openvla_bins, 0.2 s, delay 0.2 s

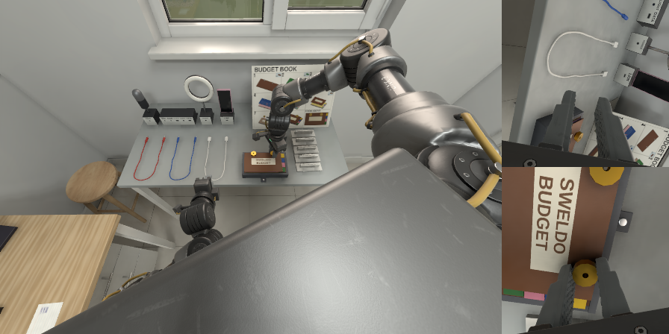R 103 -65 813, 0 51 86, -39 -79 47, 23. L -157 54 662, -7 -41 91, -8 -91 -41, 21. Base. Camera 728, 0 -51 -86

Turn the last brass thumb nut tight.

128 128 128 128 158 179 37 128 128 128 128 128 128 49 128 128 128
